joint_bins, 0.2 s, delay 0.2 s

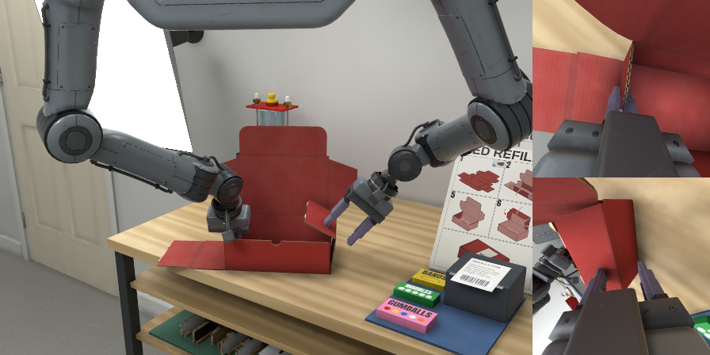R joints 0 29 -21 81 -64 -17 82, 338 -153 88, 3 64 -77, -3 -77 -64, 58. L joints 3 18 -54 79 11 -50 45, 389 101 20, 42 -2 -91, -4 -100 0, 7. Torso joints 685. Base. Camera -851 -106 588, 95 10 -30, 9 -100 -2

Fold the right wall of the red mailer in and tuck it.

122 126 127 141 144 115 125 157 128 128 128 128 128 128 128 12 128 128 128 128
